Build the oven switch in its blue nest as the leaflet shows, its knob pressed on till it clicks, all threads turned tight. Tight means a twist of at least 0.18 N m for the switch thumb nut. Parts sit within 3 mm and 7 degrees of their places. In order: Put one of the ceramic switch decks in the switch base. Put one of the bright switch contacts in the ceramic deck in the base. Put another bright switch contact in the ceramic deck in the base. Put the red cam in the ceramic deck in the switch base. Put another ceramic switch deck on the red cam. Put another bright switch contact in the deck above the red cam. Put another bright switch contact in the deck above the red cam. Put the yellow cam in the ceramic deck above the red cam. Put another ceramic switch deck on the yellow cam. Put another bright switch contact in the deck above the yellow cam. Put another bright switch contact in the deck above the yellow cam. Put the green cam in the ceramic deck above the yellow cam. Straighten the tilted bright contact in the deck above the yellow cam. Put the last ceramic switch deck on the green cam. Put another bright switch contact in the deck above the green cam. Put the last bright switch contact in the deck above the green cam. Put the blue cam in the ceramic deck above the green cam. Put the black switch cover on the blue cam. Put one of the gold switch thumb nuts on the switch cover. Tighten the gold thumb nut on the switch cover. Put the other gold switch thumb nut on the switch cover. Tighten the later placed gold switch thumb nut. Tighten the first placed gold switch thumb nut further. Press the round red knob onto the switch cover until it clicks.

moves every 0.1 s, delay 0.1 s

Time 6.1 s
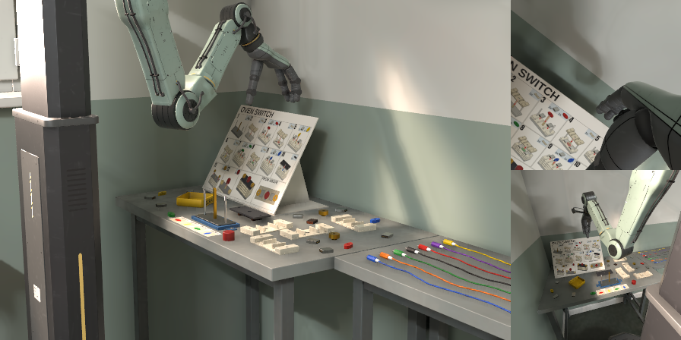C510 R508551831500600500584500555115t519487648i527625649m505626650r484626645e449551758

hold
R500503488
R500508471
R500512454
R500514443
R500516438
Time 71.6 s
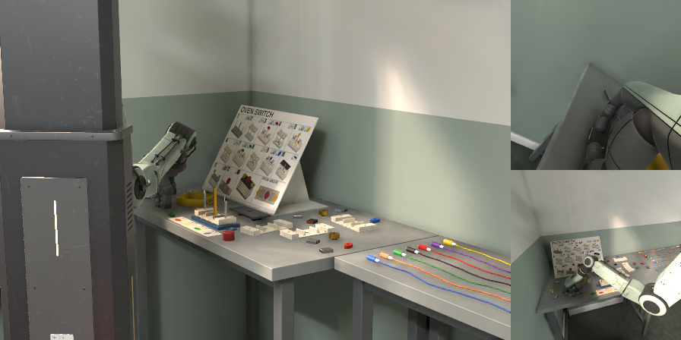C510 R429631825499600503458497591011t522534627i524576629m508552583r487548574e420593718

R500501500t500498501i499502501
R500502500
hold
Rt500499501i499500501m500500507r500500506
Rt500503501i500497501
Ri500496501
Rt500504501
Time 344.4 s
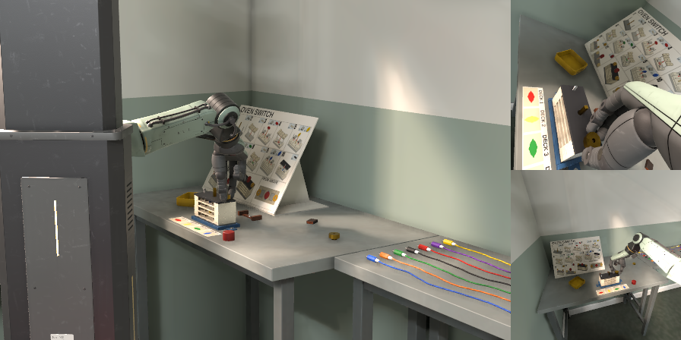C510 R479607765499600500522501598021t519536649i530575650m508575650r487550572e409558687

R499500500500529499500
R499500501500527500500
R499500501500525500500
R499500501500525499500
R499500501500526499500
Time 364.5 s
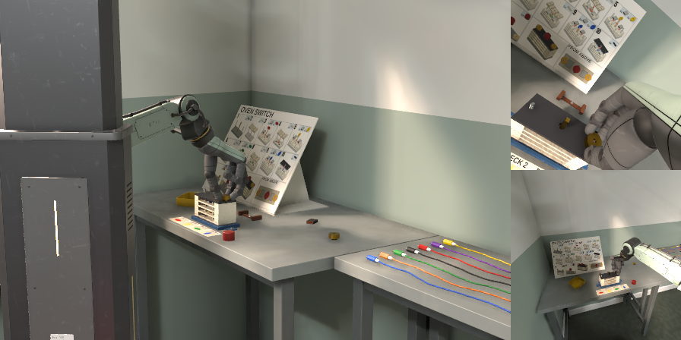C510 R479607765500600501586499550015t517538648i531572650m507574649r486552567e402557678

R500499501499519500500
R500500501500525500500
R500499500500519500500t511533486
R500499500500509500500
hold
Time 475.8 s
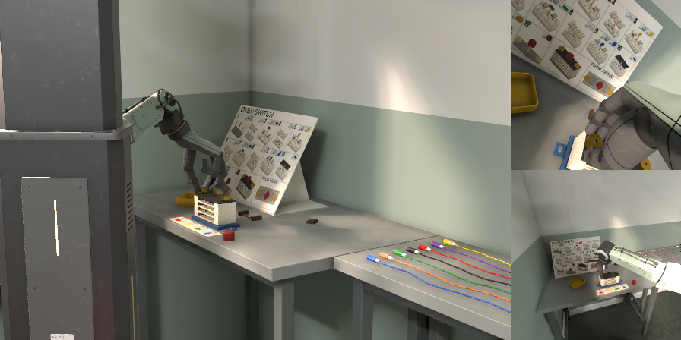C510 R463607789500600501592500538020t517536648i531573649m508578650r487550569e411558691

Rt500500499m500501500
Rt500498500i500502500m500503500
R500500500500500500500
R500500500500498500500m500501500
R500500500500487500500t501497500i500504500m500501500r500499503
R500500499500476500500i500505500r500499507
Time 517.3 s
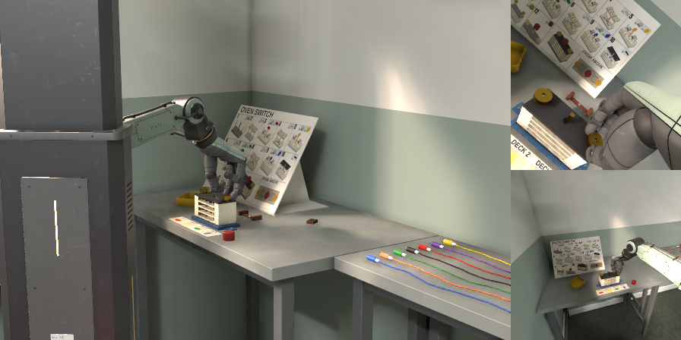C510 R478608765500600501576499565014t515540648i531571649m507576650r486552567e400557678

R501499499500511500500
R501499500500521500500
R501499500500519500500t514537484i496484494
hold
hold
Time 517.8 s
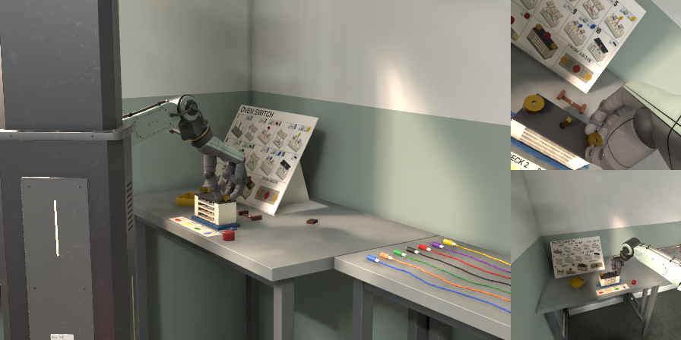C510 R478608765500600501588499547014t516540648i531572649m507576650r486552567e402557677

hold
R501499499499513501500
R501499499499523501500
R501500499500518500500t514537484i496483493
hold
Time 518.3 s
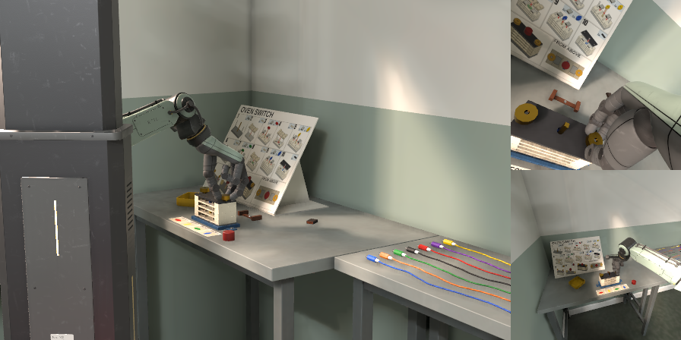C510 R478608765500600500595500531014t516540648i531572649m507576650r486552567e404557679

Rt517537483
hold
R501500498499502500500
R501500498499508500500
R501500498499513500500
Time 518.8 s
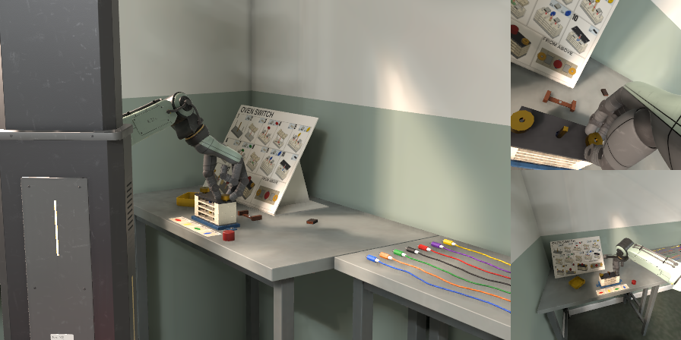C510 R478608765500600501597499525015t517540648i531571649m507576650r486552567e405557680

R501500498500510501500
R501500498500505501500
hold
R501500498499501500500
hold
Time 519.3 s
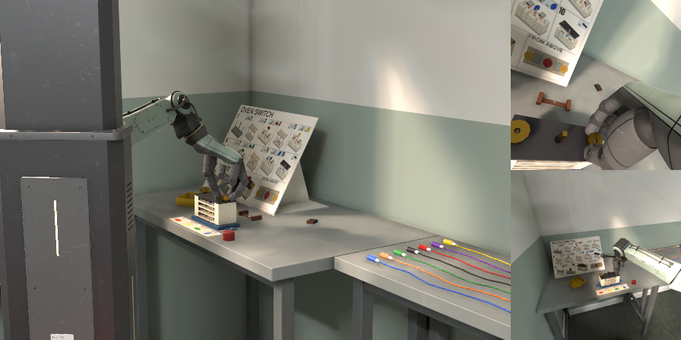C510 R478608765500600501599500513015t518540648i531572649m507576650r486552567e406558682

R501500498499502500500
R501500498500507500500
R501500498500513501500
R500499498499511501500
hold
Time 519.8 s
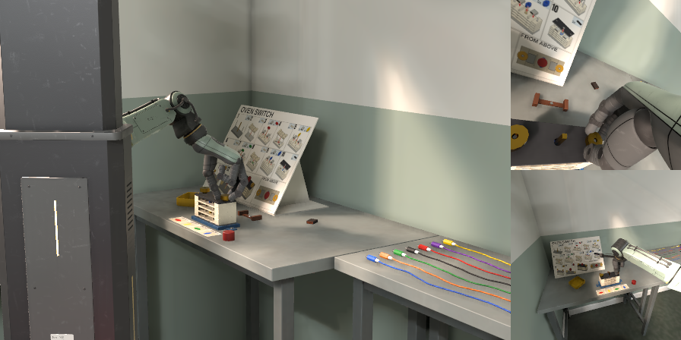C510 R478608765500600501600500504015t519540648i531572649m507576650r486552567e407558683

hold
R501500498500508500500
R501500498500514500500
hold
R500500498499505501500t516538483i496483493m500478489
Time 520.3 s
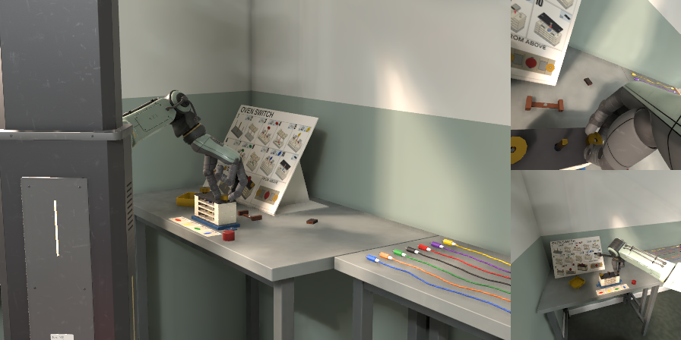C510 R478608765501600501600499492015t518540648i531571649m507576650r486552567e409558686

hold
hold
R500500498500508500500
R500500498500513500500
R500500498499510500500
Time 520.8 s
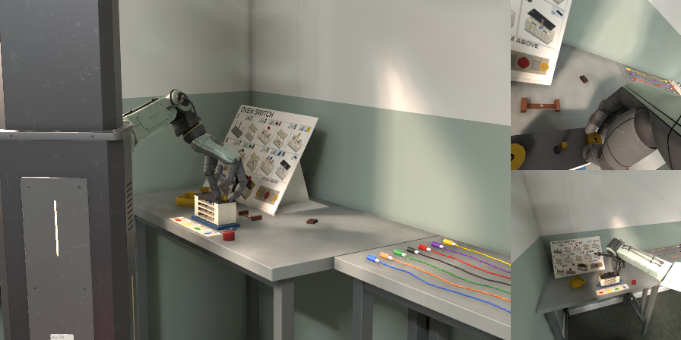C510 R478607765501600501599500485015t520540648i531572649m509576650r486552567e410558688

hold
R500500499500502501500
hold
hold
Rt510533486i496484494m498482492
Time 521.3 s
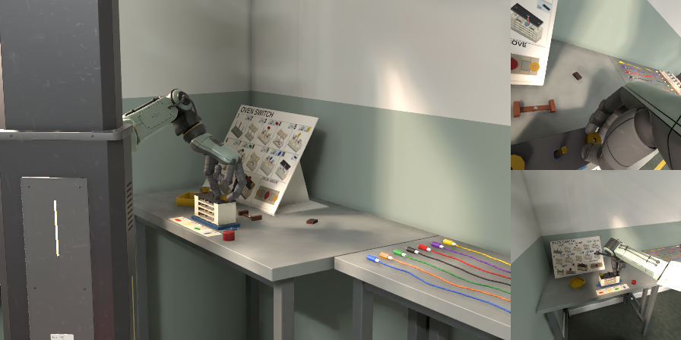C510 R478608765500600500597500477015t522539648i531573649m509575649r486552567e411558690

Rt504514496i498493498m499492497
R500500499t500499500i501500500m501500500
Ri500501500m501501500
R500500499t501500500m501501500
Rt501500500i499501500
Rt501499500i500502500m500502500
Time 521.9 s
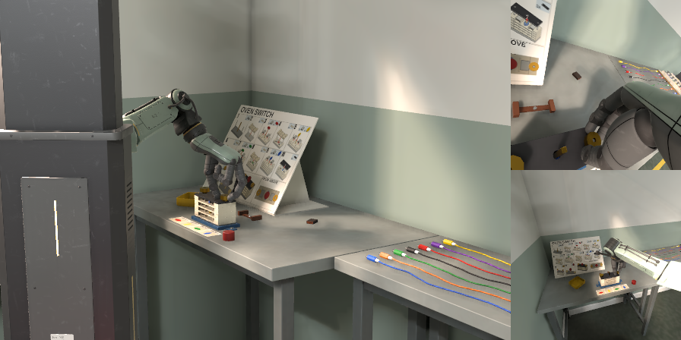C510 R478607765500600500597500476020t522537649i532575650m508577650r486552567e411558690

Rt500494499i500506499m500506499r500499502
Rt499490499i499510499m500510499r500497507
Rt498493500i499508500m500506500r500497508
Ri499502501m500501501r500498508
Rt499501501m500498501r500500505
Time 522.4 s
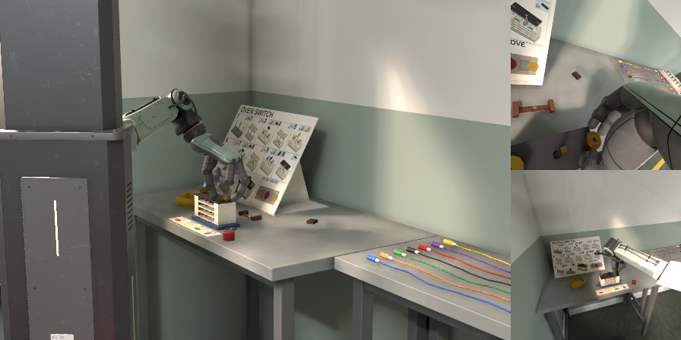C510 R478607765500600500597500476038t521528648i531585649m508586649r487549575e411558690

Rt499501500r500500504
hold
hold
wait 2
R500500500500485500500t500502500i500498500m500497500
R500500500500470500500t500503499m500497499
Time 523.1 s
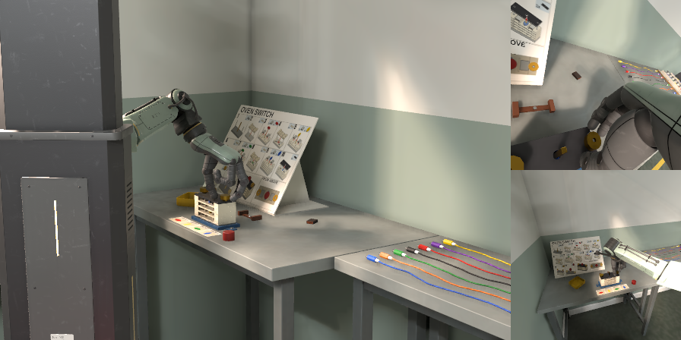C510 R478607765500600500597500476036t520529649i531583650m508584650r487548580e411558690

R500500499500466500500t501513498i499494499m499493498r500500498
R500500499500469499500t501516496i499492498m499492497r500500496
R500499499501471499500t501514497i499493498
R500499500501472500500t498493502i501504501m501504502r500500502
R501499500501473500500t497491502i501505501m501506502
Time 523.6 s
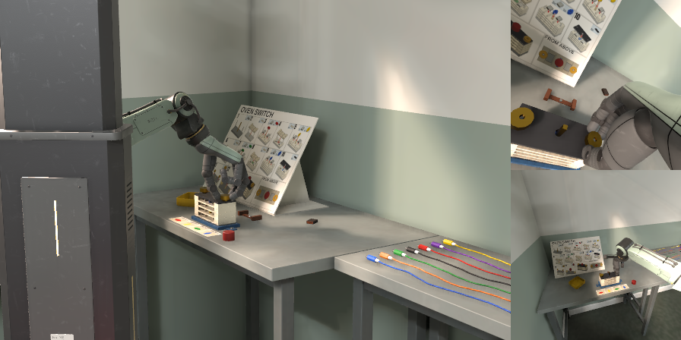C510 R478608765500600499595500532020t522538647i530577649m507577648r487549576e404557679

R501500499500474500500t496490502m501506502r500500503
R500500499500475500500t499497500i500501500m500502500
R500500500501475500500t500501500m500499500
R500500500501476499500t501506499i500499500m500497499
R501500499500485499500t501507500i500496500m500494500
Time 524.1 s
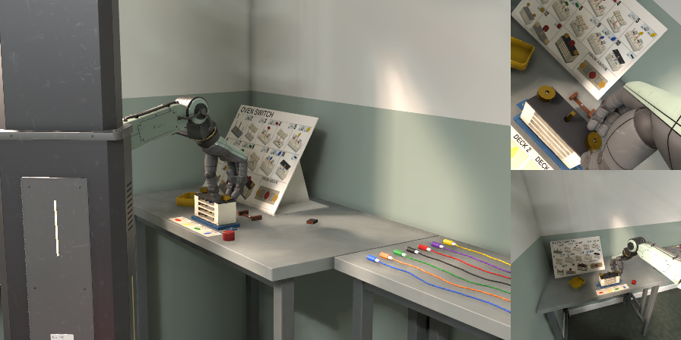C510 R478607765500600500568500573033t519530649i531582650m508582650r487548580e401557679

R500500499500494500500i500496500
R500500500t500504500i500495500m500495500
Rt500505500i500495500m500499500
Rt500500499i500495500
Rt500502499i500499500m500498499
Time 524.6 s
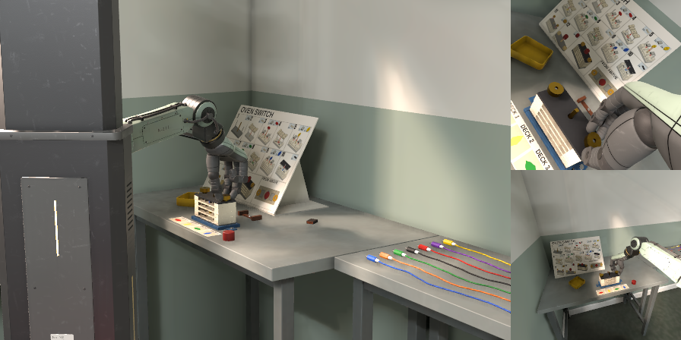C510 R478607764500600500557500582021t520536649i531576650m508577650r487548580e401557680

Rt501517495i499494498m499491497r500500499
Rt503533488i498487495m499484493r500500496
Rt505544480i497480492m499479490
Rt505542481m499479490r500500496
Rr500500497
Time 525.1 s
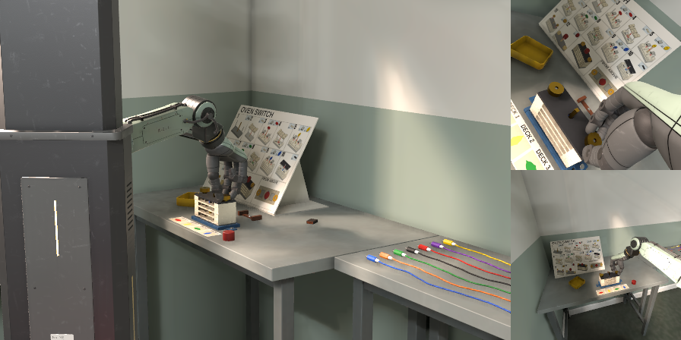C510 R478608764500600500557500582017t520539648i531573649m509575650r487548576e401557680

R500499500500501500500r500500497
R500500500500510500500t504541481r500501497
R500500501500519500500
R500500500500524500500r500501497
R500500500500525500500
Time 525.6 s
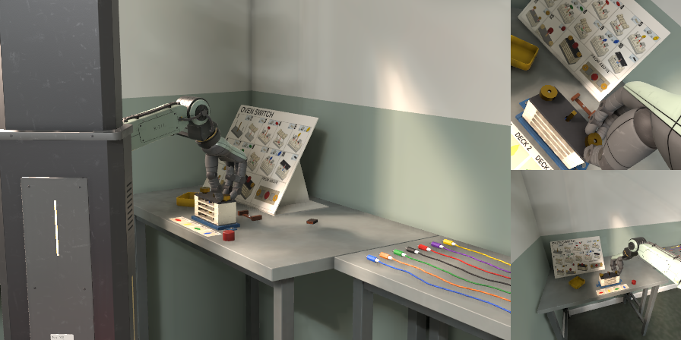C510 R478608765500600500572500570016t517539648i531572649m509576650r487549571e400557679

R501500499500525500500t510541481i496484493m497476489r500501497
R501499499500518500500
hold
Rt515540481m501478489r500501499
hold
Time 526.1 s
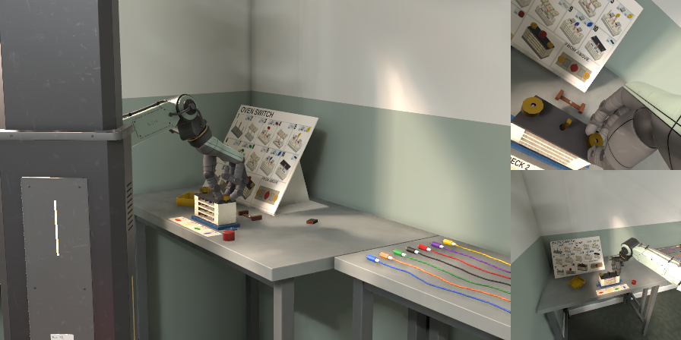C510 R478608765500600500589499546014t512540647i531571649m505575650r487551568e402557678

hold
R502499499500506500500t515540481i497483493
R501499499500512500500
R501499499500510500500
R502499499500505501500t517540481m499477489
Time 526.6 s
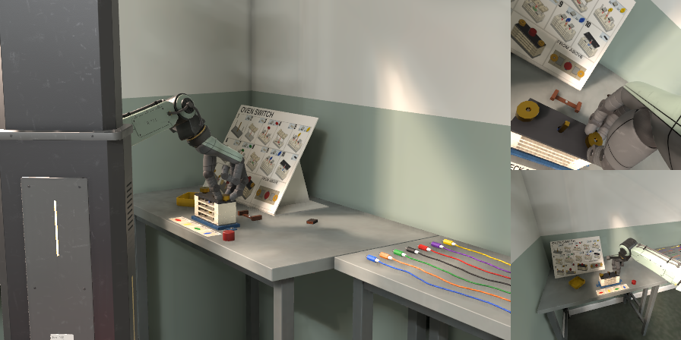C510 R478608765501600501593499537014t513541647i532571649m508576650r486551567e403557678

hold
R501499499
hold
R501499499499506500500t519540481i495483493
R501499499499513500500
R501499499500511500500
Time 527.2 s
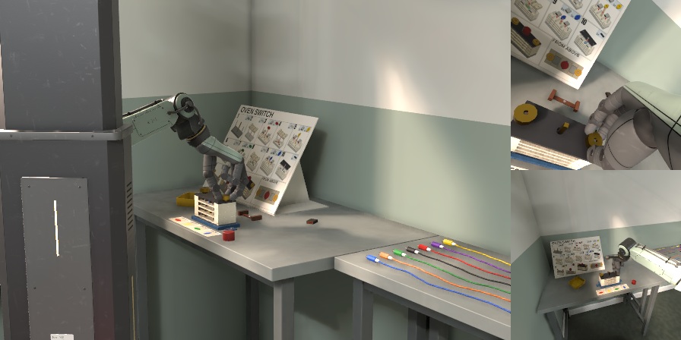C510 R478608765500600500595500532014t513541647i532571649m508576650r486551567e404557679

hold
Rt520541480m499476488
hold
Rt518536484i497485494m499479490
Rt508516496i498494498m499491497
Rt499500500i499500500m499500500
Rt500499500i499501500
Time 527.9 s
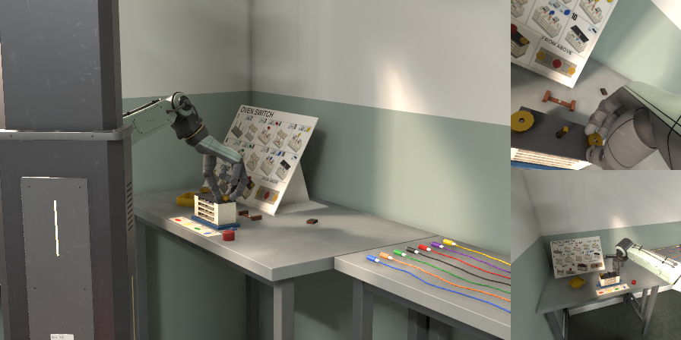C510 R478608765501600500597499524015t514540648i532571649m508576650r486551567e405557680

Ri500501500m500501500
Rt502500500i500501500
Rt501499500i500502500m501502500
Rt502494500i499507500m500505500r500499502
Rt505489500i500512500m500508499r500499506
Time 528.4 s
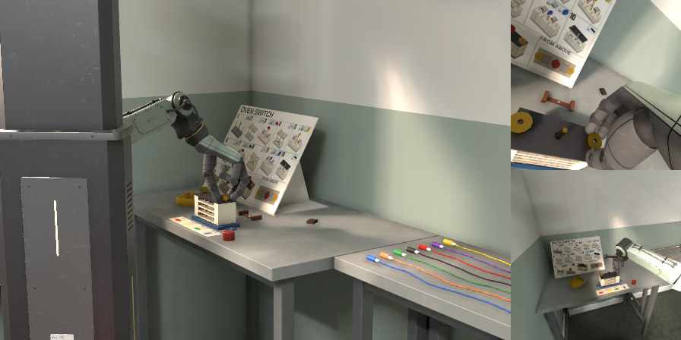C510 R478607765501600500597499523021t513536648i532575649m508579651r486551567e405557680

Rt505492500i499513500m500505499r500499506
Rt503497501i499505501m501501500r500499507
Rt502500501i499499501r500499506
Rm500499500r500499505
Rt501501500i500498500r500499503
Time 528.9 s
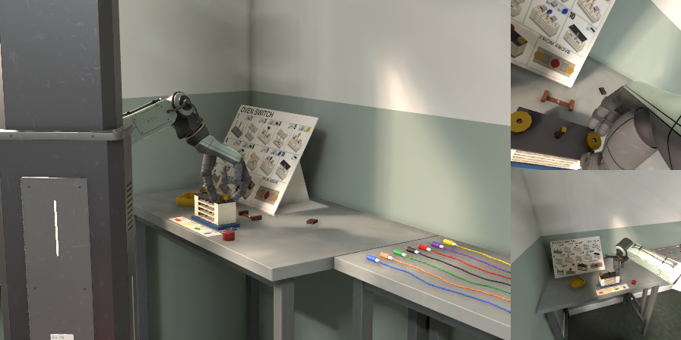C510 R478607765500600500597500523038t519528649i531585650m508584650r487549577e405557680

hold
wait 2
R500498499t500499500i500501500m500501500
R502487491500497500500t500497500i500503500m500503500
R503478482500493500500
R504483474500489500500
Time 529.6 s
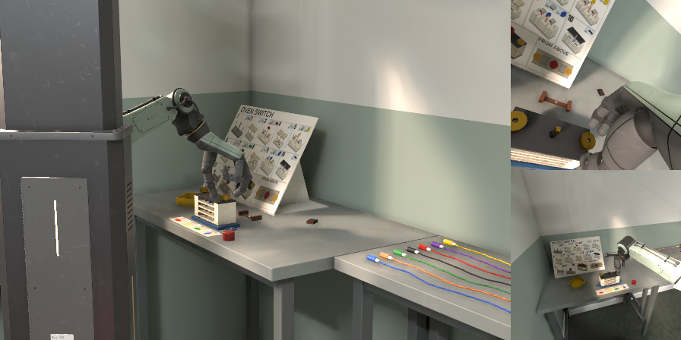C510 R479604762500600500596500526040t519527649i531586650m508586650r487548579e404557679

R505494469500486500500
R506500466500484500500
R506503467500484500500
R506507469499485500500
R506510471499485500500
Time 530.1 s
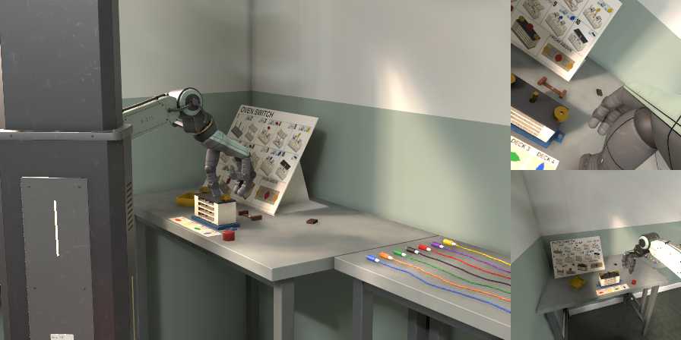C510 R482602745500600501586500552042t519526649i531587650m508587650r487548579e392555673

R506511472499485500500
R504519476500485499500
R502530483500485499500
R501525490499490500500
R501510496499496500500
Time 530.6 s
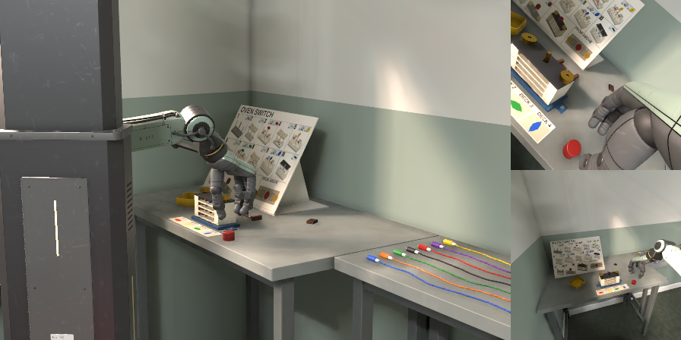C510 R484612733500600501568500573042t519526649i531587650m508587650r487548579e386555679

hold
hold
R497505503
R495510505
R494512506
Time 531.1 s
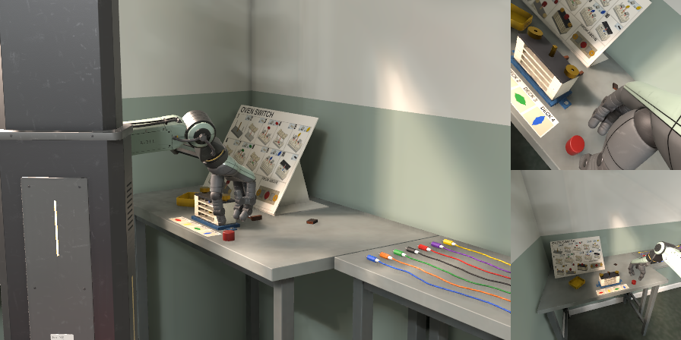C510 R484615733500600500567500574042t519526649i531587650m508587650r487548579e386555680

R494512505
R496513503
R499513501
R500513500
R500513500
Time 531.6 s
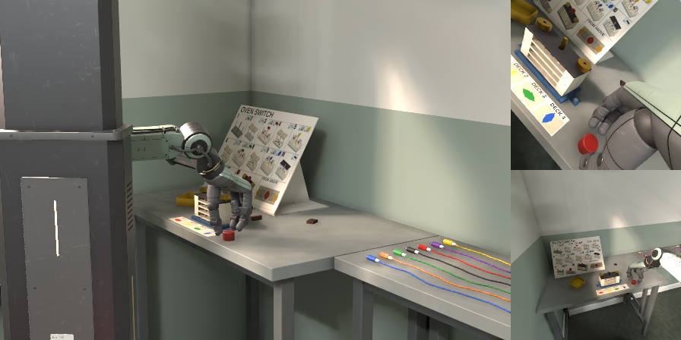C510 R482622735500600500567500574042t519526649i531587650m508587650r487548579e386554678

R500509500
hold
R500501500
Rt500503500i500498500m500498500
Rt500507500i500494500m500495500
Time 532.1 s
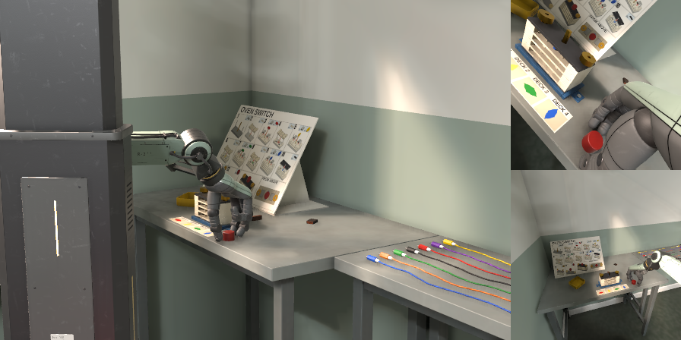C510 R482625735500600500567500574042t519526649i531587650m508587650r487548579e386555679

Rm500495500
Rt500505500i500494500m500495500
Rt500505500i500494500m500495500
Rt500505500i500494500m500495500
Rt500505500i500494500m500495500
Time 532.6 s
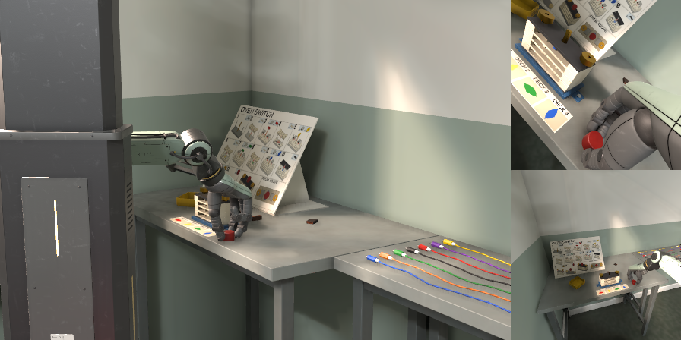C510 R482625735500600500567500574025t519534649i531577650m508579650r487548579e386555679

Rt500499500i500496500m500500499
Rt501508498i499496499m500497499r500500499
Rt501516495i499494497m500494497r500500497
Rr500500496
Ri499493498m500493498r500500496
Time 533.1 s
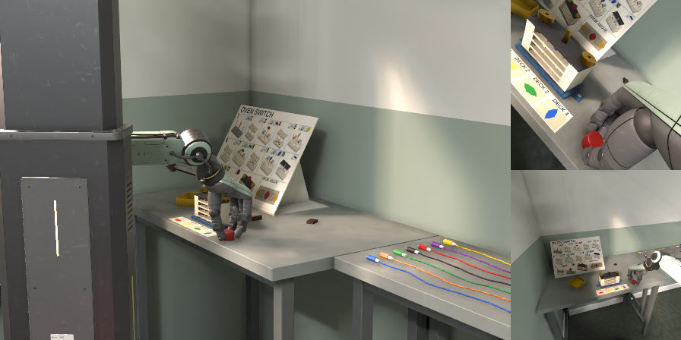C510 R482625735500600500567500574020t520537649i531575650m508577650r487548577e386555679

Rr500500497
Rt501513497r500500497
Rr500501497
R500499499
R500494499r500501497
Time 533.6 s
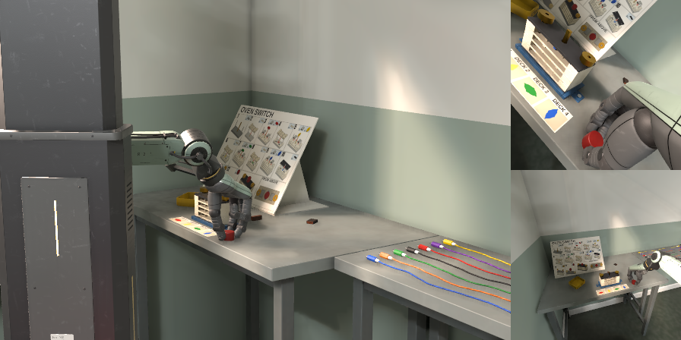C510 R482625735500600500567500574020t519537649i531575650m508577650r487549572e386555679

R500488500
R500480502500501500500r500501497
R499473505500503500500
R497462515500506500500
R494455527500508500500t501515496m499492497r500501499
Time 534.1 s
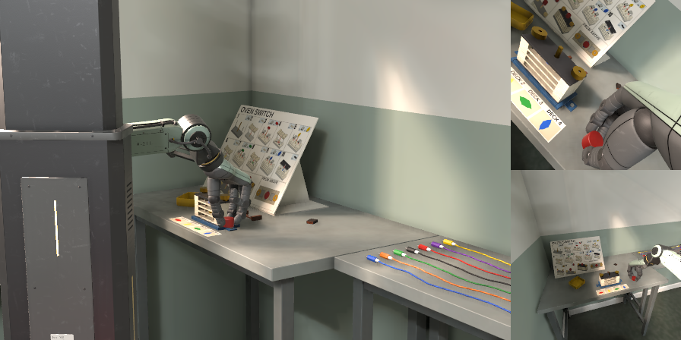C510 R481615736500600500570500572020t519537649i531575650m508577650r487550568e385554678

R493464535500508500500t502517495i499492497
R493479537500507500500t502518494i499491497m499491496
R492487538501507501500t502519494m500490496
R491489542501507501500i498491497
R490491546500507500500
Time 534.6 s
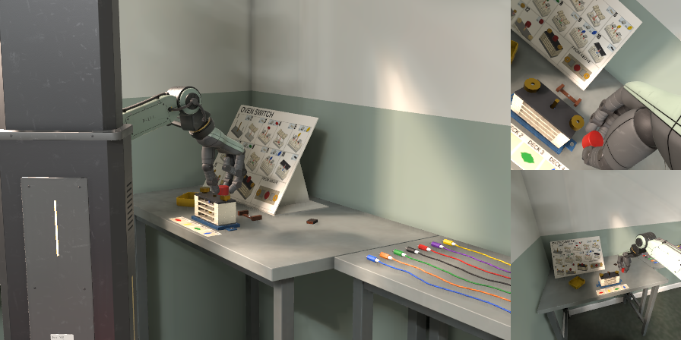C510 R477600756500600500579500561019t520537648i531574650m508577650r487551567e394556673

R491494541500505500500
R493499530501503501500
R496502517501502501500
R499501506
Rt501516496i499492498m500492497
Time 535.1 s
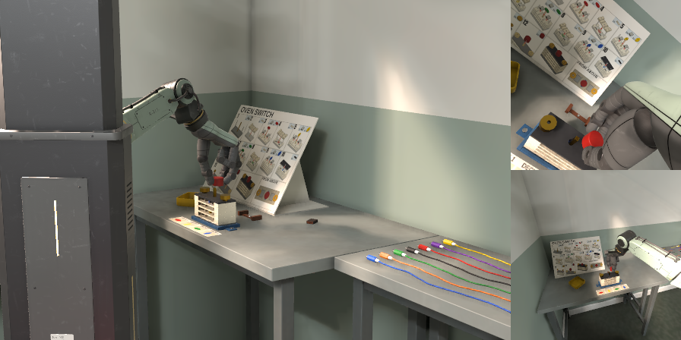C510 R473599772500600500584500555020t520537648i531575650m508577650r487551567e405557681

Rt501513496i499493498m500493497
hold
R497501505500500498500t502520494i499490497m499490496
R492503513499500496500t502524492i498488496m499488495
R491504514499500496500t502525492
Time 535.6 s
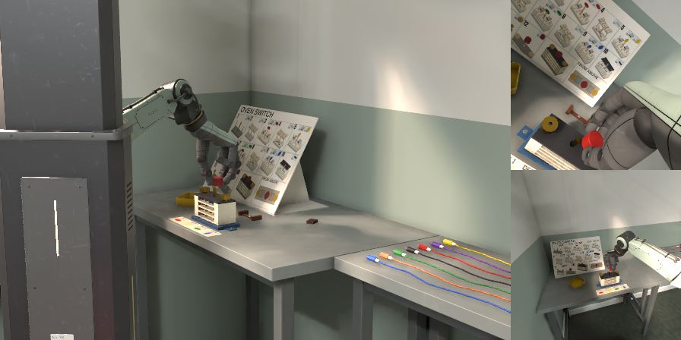C510 R473599774502600500584499555020t520537648i531574650m508577650r487551567e405557681

R495504508t502526491i498487496m499487495
R499504502t502525492i498488496
R500504499t502524492m500488495
R500505499
R500505500
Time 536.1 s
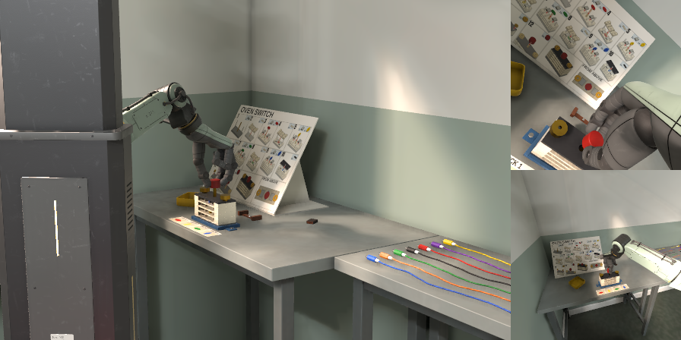C510 R471601776504600499584497555019t519537648i531574650m508577649r487551567e406557681

R500504500
hold
hold
hold
hold
R500504500
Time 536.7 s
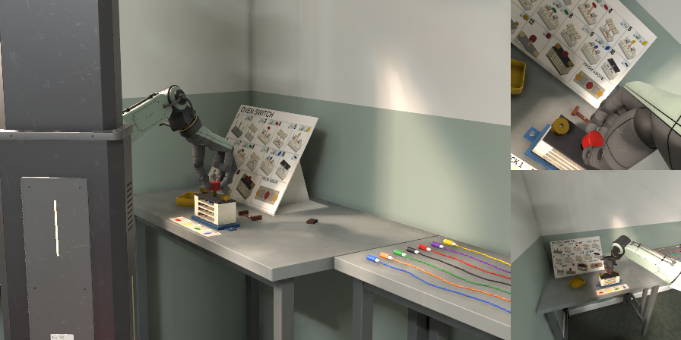C510 R471603776504600499584497555019t519537648i531574650m508577649r487551567e406557681

R500507500
R500508500
R500507500
R500506500
R500509500t503528490i498487496m499486495
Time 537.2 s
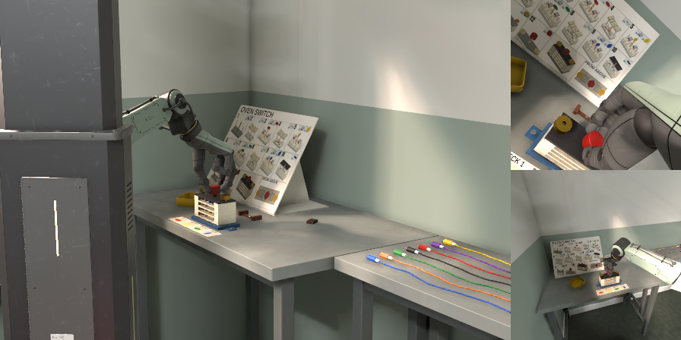C510 R471605776505600500584496555019t519537648i531574650m508577649r487551567e406557681

R500511500t504531488i498485495m499485494
R500513500t504534486i497484494m499484493
R500515500
R500517500
hold
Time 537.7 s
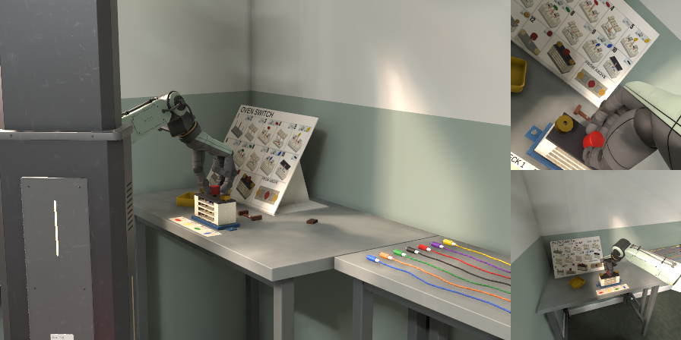C510 R471606777505600500584495555018t519537648i530573649m508576648r487551567e406557681

hold
R500508499
R500501499
R500499499
R500498499
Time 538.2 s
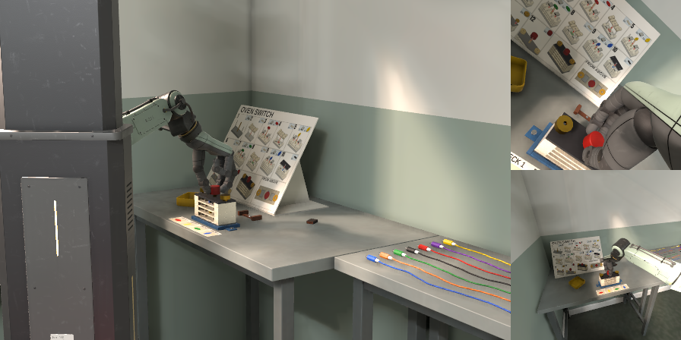C510 R471606777504600499584497555018t519537648i530572649m508576648r487551567e406558681

hold
Rt503531489i498486496m500486495
Rt504534487i498484495m500484494
Ri498484494
Rt502526491i498488496m499488495
Rt500509498i499496499m499496499
Rt499500500i500501500m500501500
Rt500500499i500501500
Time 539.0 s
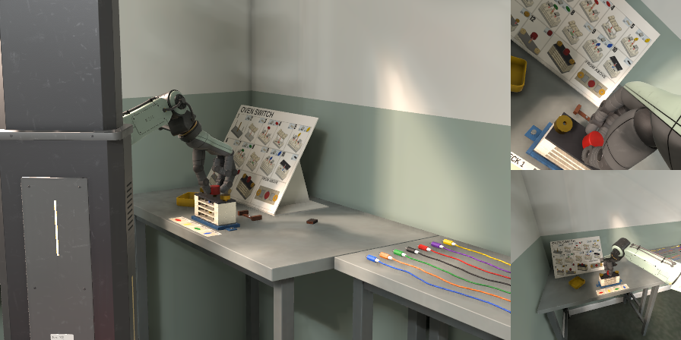C510 R471605777505600499584496555019t520536649i531573650m508576649r487551567e406557681

Rt500500499i500501500m500501500
Ri499501500m500501500
Rt500498500i499503500m500503500
Rt500493500i499508499m500507499r500499503
Rt500490500i500512499m500510500r500498507
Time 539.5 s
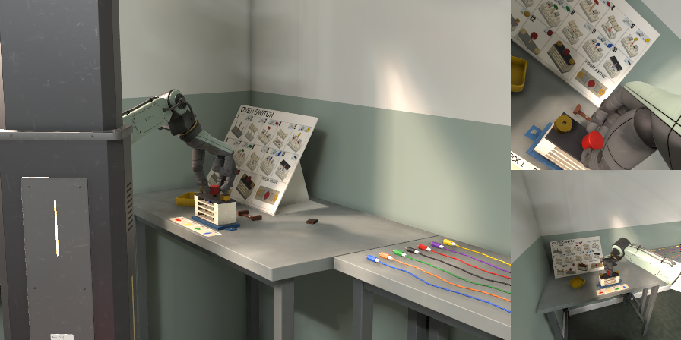C510 R471605776504600499584497555026t520533648i530577650m508580650r487551568e406557681

Rt500493500i501508500m500507500r500497508
Rm500502501r500499507
Rr500500505
R500498499t500498500i500502500m500501500r500500503
R502486494t500495501i500506501m500505500r500500502
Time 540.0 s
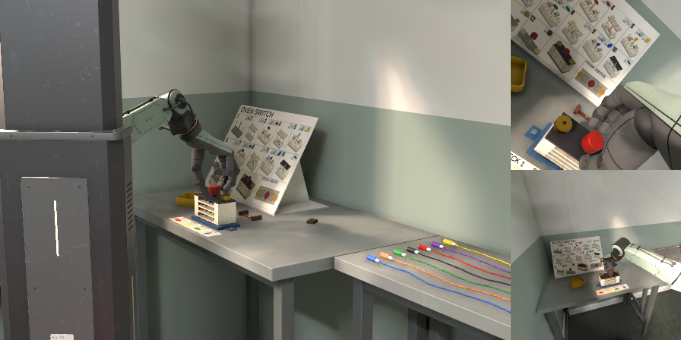C510 R471605776504600499584497555043t519525648i531587650m508588650r487549578e406557681

R505473486t500492501i500509501m500508500
R511471471500500502500t500490500i500510500m500510500
R516476458500500503500t500489500i500510500m500511500
R516481457500500503500t500489500i500510500m500510500
R513484464500500502500i500506500
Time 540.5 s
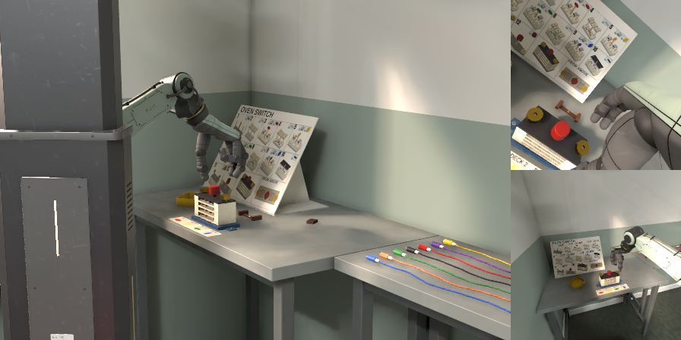C510 R476592762502600500584499555070t519512649i531601650m508601650r487549580e402557677

R508490479500500501500
R503497493
hold
hold
hold
